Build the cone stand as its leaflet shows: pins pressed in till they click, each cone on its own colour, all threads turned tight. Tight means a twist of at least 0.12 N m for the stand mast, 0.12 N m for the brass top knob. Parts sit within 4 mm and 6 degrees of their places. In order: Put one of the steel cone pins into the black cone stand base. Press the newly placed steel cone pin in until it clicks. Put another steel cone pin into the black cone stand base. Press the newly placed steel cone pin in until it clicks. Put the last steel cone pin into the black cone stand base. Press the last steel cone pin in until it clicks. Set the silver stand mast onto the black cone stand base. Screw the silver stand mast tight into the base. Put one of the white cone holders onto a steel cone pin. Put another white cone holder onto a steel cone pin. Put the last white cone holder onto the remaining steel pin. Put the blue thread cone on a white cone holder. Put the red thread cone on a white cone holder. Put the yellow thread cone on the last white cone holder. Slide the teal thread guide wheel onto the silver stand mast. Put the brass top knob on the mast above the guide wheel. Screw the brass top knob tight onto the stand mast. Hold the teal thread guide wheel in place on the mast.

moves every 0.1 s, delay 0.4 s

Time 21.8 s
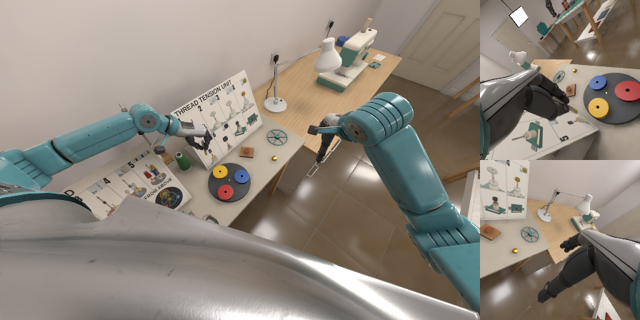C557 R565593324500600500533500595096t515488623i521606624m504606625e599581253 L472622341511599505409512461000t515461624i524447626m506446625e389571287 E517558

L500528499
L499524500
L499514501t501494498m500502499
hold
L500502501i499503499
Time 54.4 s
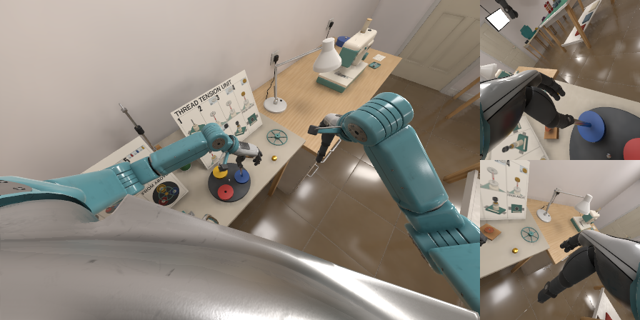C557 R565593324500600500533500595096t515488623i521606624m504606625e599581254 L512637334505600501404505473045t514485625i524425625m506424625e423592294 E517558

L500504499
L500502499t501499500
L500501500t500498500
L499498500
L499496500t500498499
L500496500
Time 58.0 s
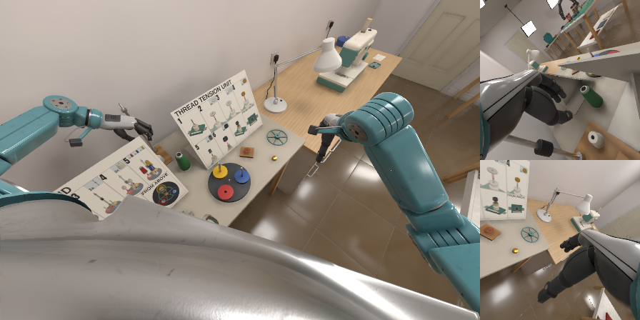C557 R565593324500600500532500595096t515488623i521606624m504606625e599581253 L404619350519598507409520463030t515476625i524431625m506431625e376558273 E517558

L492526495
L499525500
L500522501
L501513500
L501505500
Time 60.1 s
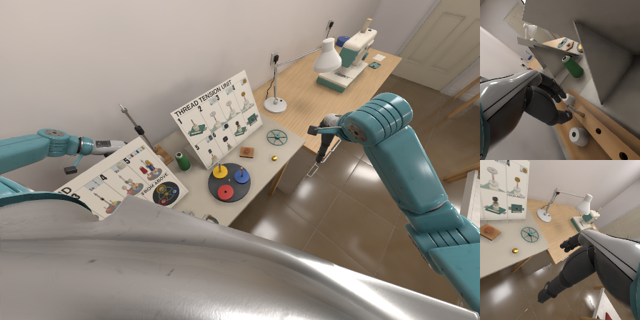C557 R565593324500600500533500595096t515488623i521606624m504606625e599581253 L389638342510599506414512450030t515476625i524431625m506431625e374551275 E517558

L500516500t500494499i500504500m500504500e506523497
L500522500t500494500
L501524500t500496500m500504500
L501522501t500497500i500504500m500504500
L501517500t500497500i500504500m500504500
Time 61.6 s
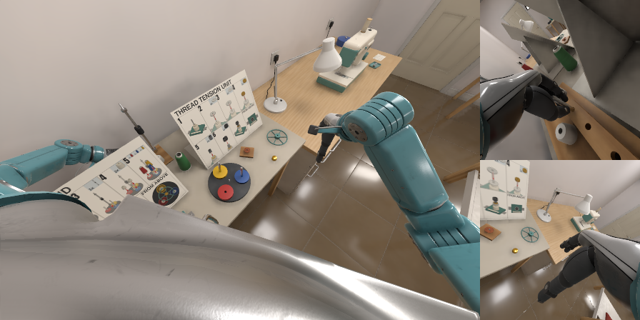C557 R565593324500600500533500595096t515488623i521606624m504606625e599581253 L389650342510599506414512450005t516464624i524443625m506444625e380565276 E517558

Li499501499
Lt500492498i500503499m500502499
Lm499503499
Lt500496499
hold
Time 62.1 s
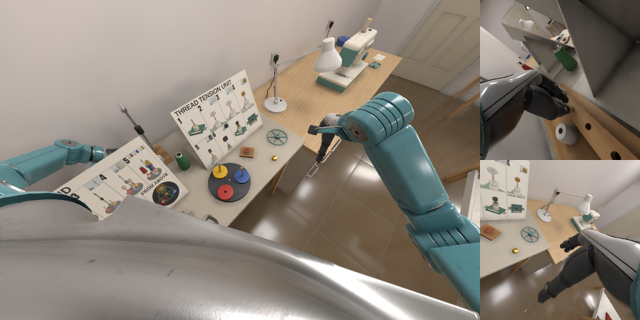C557 R565593324500600500533500595096t515488623i521606624m504606625e599581253 L389650342510599506414512450002t516462624i524444625m507446625e380565276 E517558

hold
L500490500
L500479500
L501472501
L505471503500501500500e491482494
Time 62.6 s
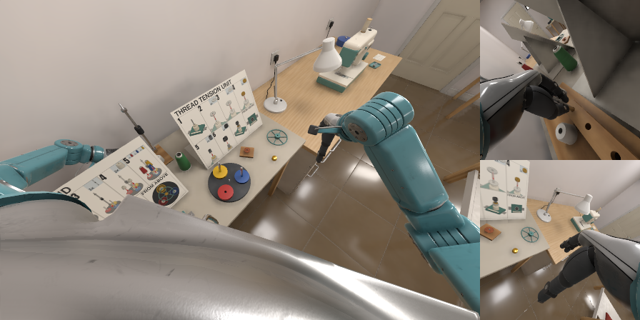C557 R565593324500600500533500595096t515488623i521606624m504606625e599581253 L389650342510599506414512450001t515462624i524445625m506447625e380565276 E517558

L517475513500505500500e498493501
L529480522500508499500
L537481528500510499500
L540480528500511500500
L542479523500511500500
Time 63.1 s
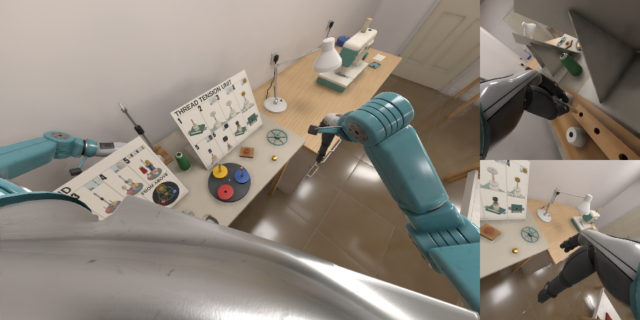C557 R565593324500600500533500595096t515488623i521606624m504606625e599581253 L391639343510599506413512452001t515462624i524445625m506447625e375556274 E517558

L544477517500511500500
L545476509500510500500
L546475501500509499500
L546475493500507499500
L545477487500506500500m501501500e496488501
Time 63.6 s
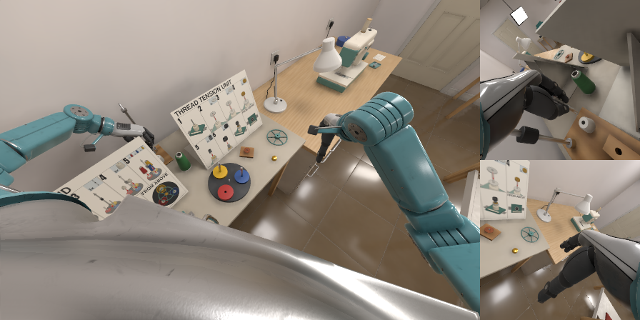C557 R565593324500600500533500595096t515488623i521606624m504606625e599581253 L412628356511599504406512469001t515462624i524445625m506447625e381559285 E517558

L546483481500505500500
L546491477500503499500t500495498i499503499m500502499
L544501473t500495499
L542508470500499499500t500494498
L541514468500497499500
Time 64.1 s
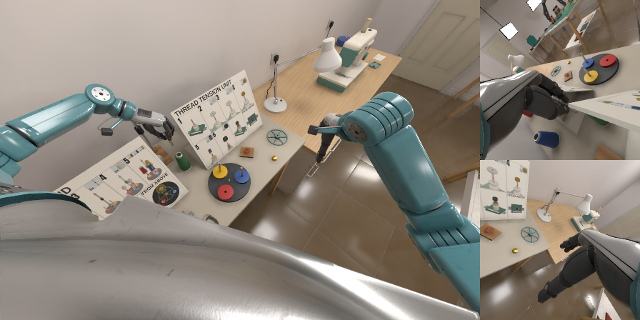C557 R565593324500600500533500595096t515488623i521606624m504606625e599581253 L434616354511599502402511482001t515462624i524445625m506447625e381556287 E517558

L539517468500496499500
L538519468500497499500i499504499m500503499
L538519468500497499500
L538519468500496500500
L538518468500496500500
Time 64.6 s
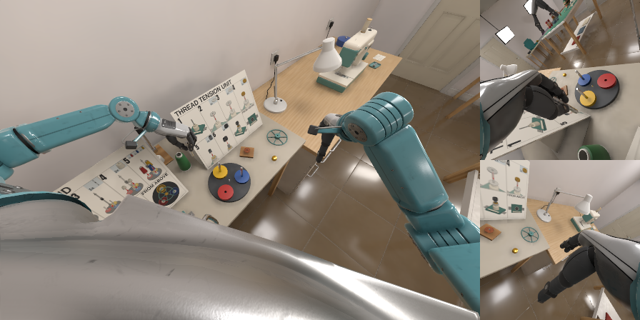C557 R565593324500600500533500595096t515488623i521606624m504606625e599581253 L457617338511599502402512483000t515461624i524445625m506447625e380556285 E517558

L538519469500496500500
L534522471500497500500
L521525482500498500500
L508527493
L501526499
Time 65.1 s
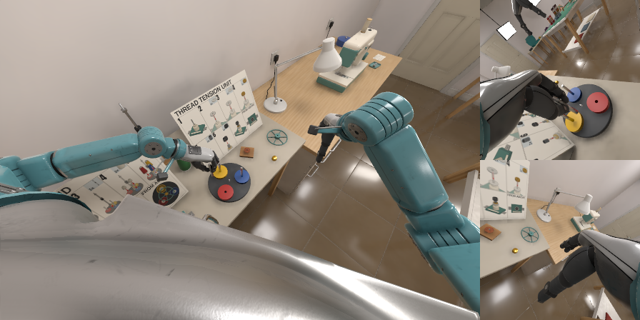C557 R565593324500600500533500595096t515488623i521606624m504606625e599581253 L479628319512599503404512475000t515461624i524445625m506447625e387573281 E517558

L499523500
L499514500
L500505500
hold
hold
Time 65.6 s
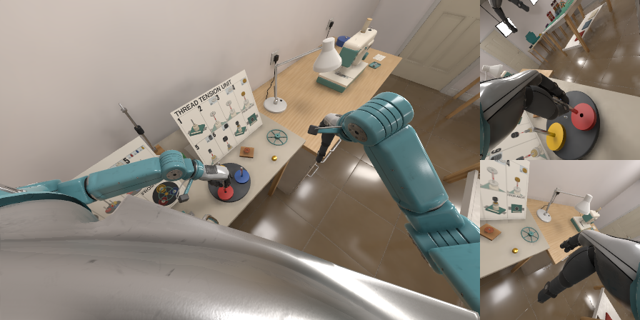C557 R565593324500600500533500595096t515488623i521606624m504606625e599581253 L486642312511599503404512473000t515461624i524445625m506447625e393582277 E517558

hold
L500500501
L501501501
L501503500
L501505500
L500506500
L500506500
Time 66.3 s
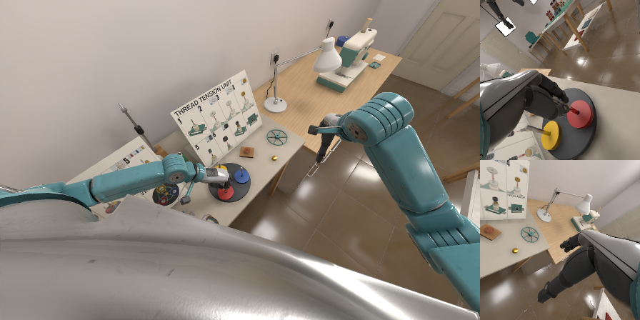C557 R565593324500600500533500595096t515488623i521606624m504606625e599581253 L486644312511599503404512473000t515461624i524445625m506447625e394583277 E517558

hold
hold
hold
L500505500t501493498i499504498
L499509500t501489496i498507497m500505497
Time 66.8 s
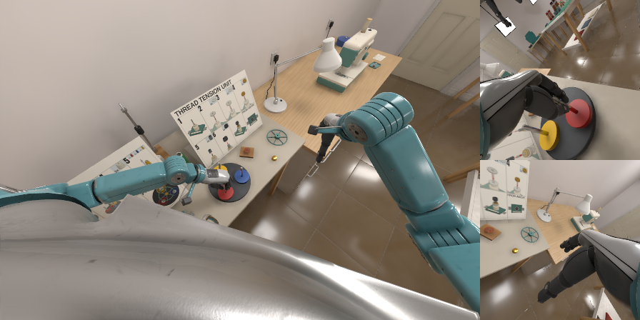C557 R565593324500600500533500595096t515488623i521606624m504606625e599581253 L486647312512599503404512473000t515461624i524445625m506447625e394584277 E517558

L498513500t501488496
L497514499t501490497i498505498m500504498
L497513499t501490497i498506498
Lt501491497
L498506500t501490497i499507498m500501500
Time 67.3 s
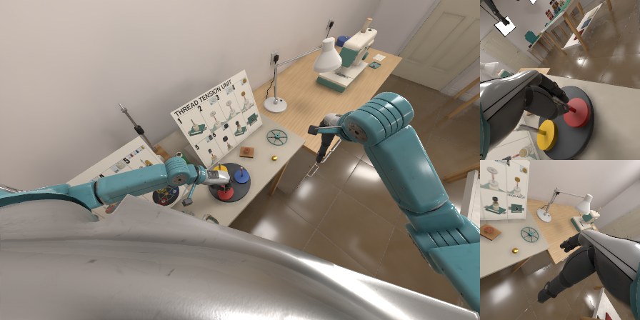C557 R565593324500600500533500595096t515488623i521606624m504606625e599581253 L486649313512599503405512473000t515461624i524446625m506447625e395584276 E517558

hold
hold
L499507499
L498508499
L498508500
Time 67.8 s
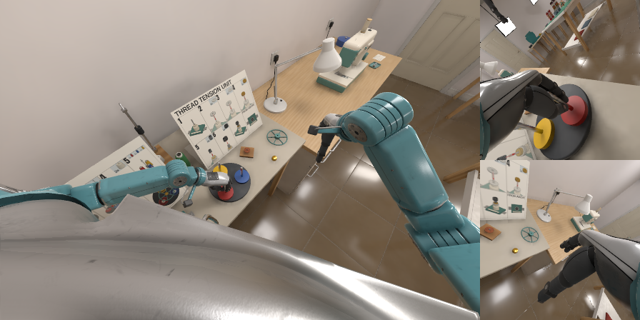C557 R565593324500600500533500595096t515488623i521606624m504606625e599581253 L486651313512599503405513473000t515458623i524444625m506451623e395585277 E517558

hold
hold
L499502500m500502499
L499500500t500498499i498503499m500498501
Lt499508501i499496500m500490502
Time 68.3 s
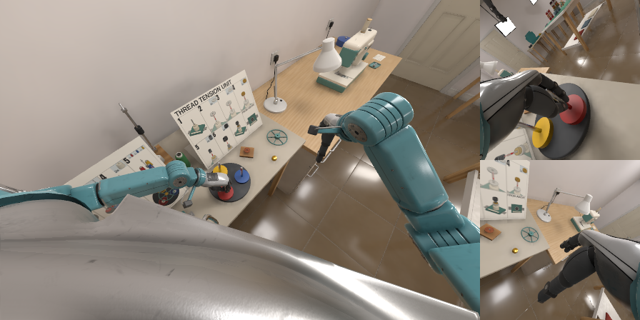C557 R565593324500600500533500595096t515488623i521606624m504606625e599581253 L485653312512599503405513473000t516456623i525444625m506451623e395585276 E517558

Lt499515502i500491500m500486502
Lt499515502i501491500m501485502
Li500491500m501486502
Li498495500m501491501
Li498499500m500498500
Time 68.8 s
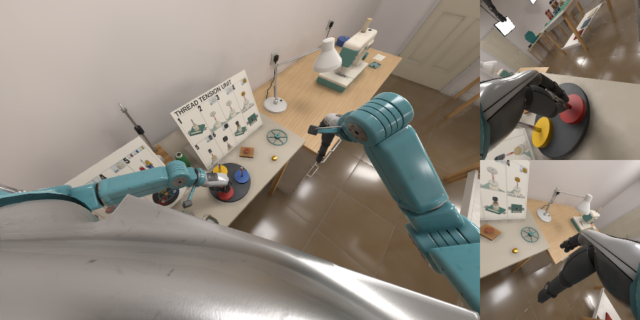C557 R565593324500600500533500595096t515488623i521606624m504606625e599581253 L485652312512599503404512473000t516458623i525443626m506447624e395585276 E517558

Li499501500m500502500
Li500502500
Lm500502500
hold
L500497500t500503500i500498500m500498500
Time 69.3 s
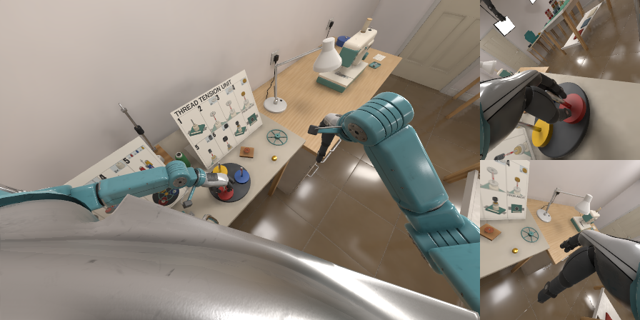C557 R565593324500600500533500595096t515488623i521606624m504606625e599581253 L485653312511599503404512473024t515471625i524433626m507432625e395585276 E517558

L501484500500500501500t500508500i500492500m500492500
L502470501500500502500t500510500i500490500m500491500
L504463501499500503500
L508463502499500503500
L517474504499500503500i500499500
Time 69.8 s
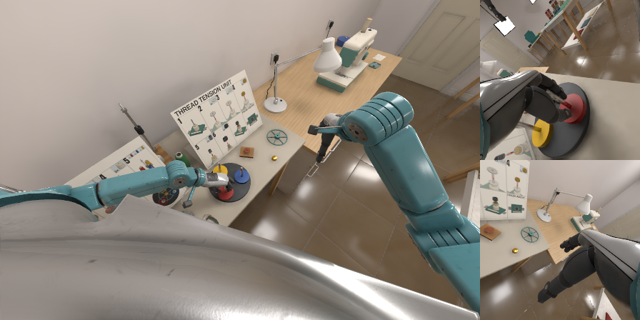C557 R565593324500600500533500595096t515488623i521606624m504606625e599581253 L485651312511599503404512473024t515473625i524434626m507433625e395584276 E517558

L525488506499500503500m500499500
L521499505
L511505503
L502511502
L499515501
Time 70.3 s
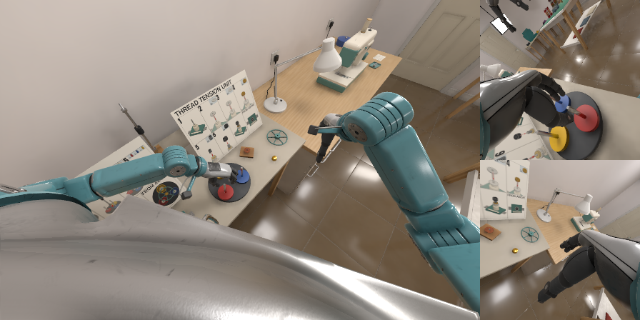C557 R565593324500600500533500595096t515488623i521606624m504606625e599581253 L489636313507600502404507473042t515482625i524425626m507425626e396583280 E517558

L497514500
hold
hold
Lt499502501
Lt498503501
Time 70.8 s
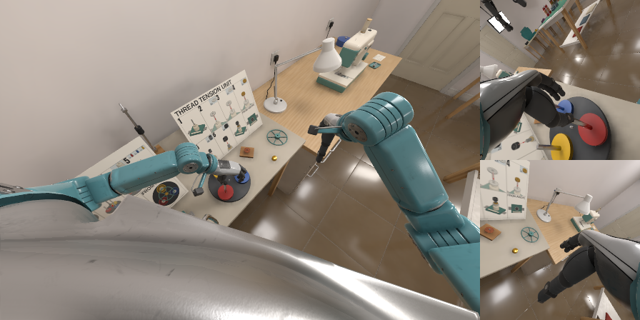C557 R565593324500600500532500595096t515488623i521606624m504606625e599581254 L495637315505600502404506473041t516481624i524425626m507424626e403588283 E517558

R500497501e498499500 L498509499e499499494
R500492501e495496499 L498504499e499493495
R500486501e494490498 L498497499t498504501e498486496
R500481501e494485498 L499488500e498480498
R500477500e494482499 L500478500t499500500e498476500
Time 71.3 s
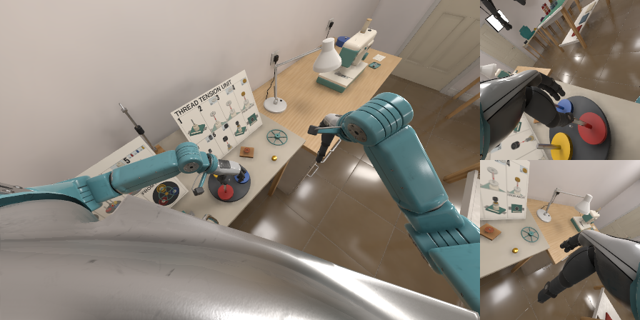C557 R565593324500600500533500595096t515488623i521606624m504606625e599581254 L495637315504600502404504473040t516480624i524425626m507424626e403588283 E517558

R500473499e494480501 L500472500t501499500e498475501
R500474500e495480501 L500473500e498476501
R499478501e496481500 L499478500e499477501
R500480500e496481499 L500480500e499478501
R500480500e497482498 L500481500e500479500
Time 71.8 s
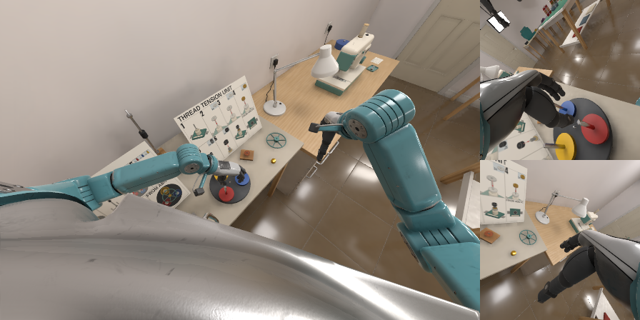C557 R565592325500600500533500595096t515488623i521606624m504606625e596583254 L495639316505600502404505473044t514483625i524425626m507424626e402587283 E517558

R500480500e497481498 L500480500e500479500
R500479500e497481499 L500479500e500478500
R500479500e497481499 L500478500e500478501
R500481500e497481499 L500480500e500479500
R500480500e497481499 L500480500e500479500
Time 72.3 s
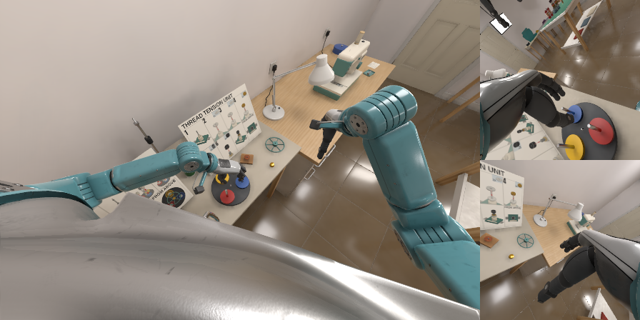C557 R565591326500600500533500595096t515488623i521606624m504606625e594584255 L495638317505600502404505473043t515483625i524425626m507424626e402587284 E517558

R500479500e497481499 L500480500e500479500
R500480500e497481499 L500479500e500479501
R500480500e497482499 L500479500e500479501
R500481500e497482499 L500480500e500479501
R500480500e496482499 L500481500e500479501
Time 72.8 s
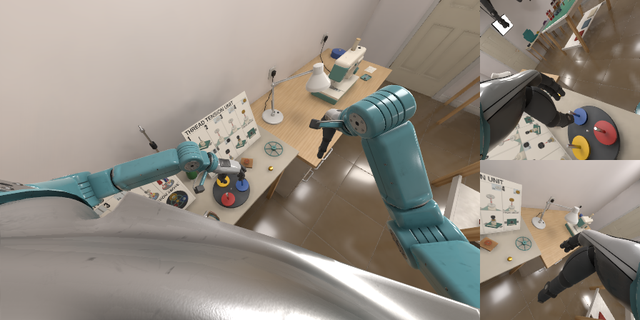C557 R565591326500600500533500595096t515488623i521606624m504606625e593585255 L495639317505600502404505473043t515483625i524425626m507424626e403586285 E517558

R500480500e496482499 L500480500e500479501
R500481500e495483499 L500481500e500479501
R500484500e495484497 L500484500e501480500
R500489500e495488496 L500489500e501484499
R500495500e496495497 Le501492500
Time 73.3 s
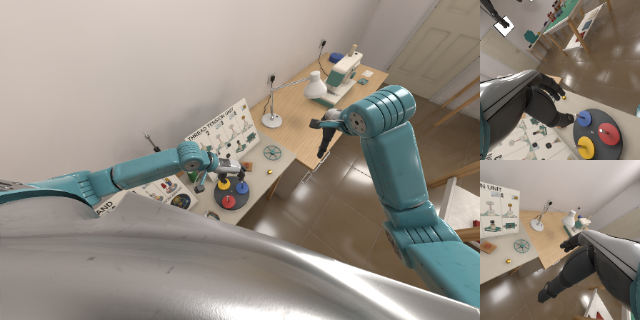C557 R565591327500600500532500595096t515488623i521606624m504606625e591586255 L495639318505600502404505473043t515483625i524425626m507424626e402586286 E517558

Re497501499
hold
hold
hold
L491496507499496501500i500499500m500499500
